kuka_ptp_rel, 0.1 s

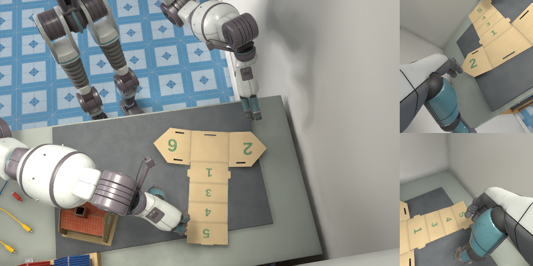R joints 64 27 -46 83 59 -81 33, 778 -64 1065, -29 26 -92, 95 23 -23, 78, tips 22 9 153, 30 107 155, 6 107 154. L joints 18 17 8 120 19 -98 -26, 580 356 981, 1 29 -96, -92 37 11, 119, tips 21 32 141, 30 -145 143, 6 -146 145. Torso joints 568. Base. Camera 979 -133 2147, -29 22 -93, 53 85 3

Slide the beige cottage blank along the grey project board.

R: PTP_REL {A1 1.01, A2 -2.81, A3 -0.50, A4 -5.23, A5 0.38, A6 -1.62, A7 3.13}
R: GRIP(59.3)
R: SET_thumb({thumb_x 0.0, thumb_y 2.9, thumb_z 0.0})
R: SET_index({index_x 0.0, index_y -2.9, index_z 0.0})
R: SET_middle({middle_x 0.0, middle_y -3.4, middle_z 0.0})
L: PTP_REL {A1 1.23, A2 -0.30, A3 -1.34, A4 -2.60, A5 1.45, A6 2.84, A7 -2.45}
